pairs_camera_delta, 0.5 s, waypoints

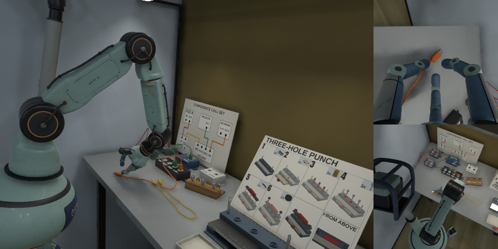R -265 190 1236, -64 56 52, 18 -56 81, 26, tips 0 -21 147, 18 10 147, -18 11 147. Base. Camera 539, 7 -97 -23

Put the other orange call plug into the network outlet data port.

position x=-29 y=+10 z=+19 rotation rx=+0.0 ry=-0.5 rz=-0.2 grip=+1 thumb thumb_x=+0 thumb_y=+1 thumb_z=+0 index index_x=+0 index_y=+0 index_z=+0 middle middle_x=-1 middle_y=+0 middle_z=+0 | base forward=+0 left=+0 turn_left=+0.0
